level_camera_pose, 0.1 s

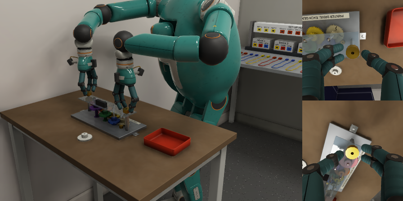R -265 400 1192, 1 100 1, 27 -1 96, 34, tips 0 -26 146, 12 25 147, -12 24 146. L -89 400 1003, 1 100 0, 66 -1 -75, 34, tips 0 26 145, 12 -26 147, -12 -25 146. Base. Camera 506, 0 35 94, 100 0 0
R434600548501600501527499596034t500500500i500500500m500500500 L478600501501600500566499425034t500500500i500500500m500500500 B500500500

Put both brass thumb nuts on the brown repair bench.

R434600548501600501554499584034t500501500 L478600501501600499541499409034t500501500
